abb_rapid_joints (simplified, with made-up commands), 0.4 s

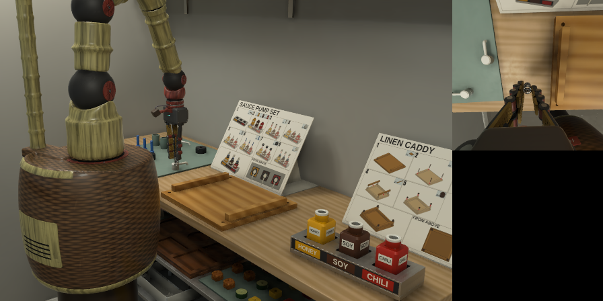R joints -10 7 45 103 1 25 26, 472 78 116, 0 0 -100, -29 -96 0, 17. Torso joints 342. Base. Camera -937 -1148 664, 78 56 -28, 58 -82 0
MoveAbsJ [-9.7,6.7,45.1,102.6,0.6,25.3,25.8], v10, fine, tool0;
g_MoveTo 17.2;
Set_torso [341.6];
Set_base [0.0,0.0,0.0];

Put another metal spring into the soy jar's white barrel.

MoveAbsJ [2.9,2.1,45.5,107.8,-0.2,24.7,15.5], v300, fine, tool0;
g_MoveTo 11.6;
Set_base [0.0,0.1,0.0];
